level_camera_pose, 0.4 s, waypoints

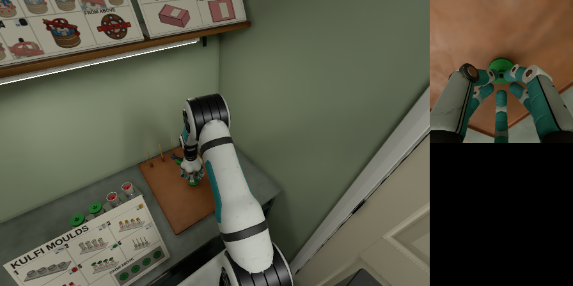R -110 858 652, 0 100 -1, 95 0 32, 24, tips 0 -20 146, 19 -6 146, 12 16 146, -12 16 147, -19 -6 146. Base. Camera 912, 0 69 73, 100 0 0
R472714413500600499595500532024t500500500i500500500m500500500r500500500l500500500 B500500500

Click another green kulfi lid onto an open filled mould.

R472720413500600500595500532024m499500500
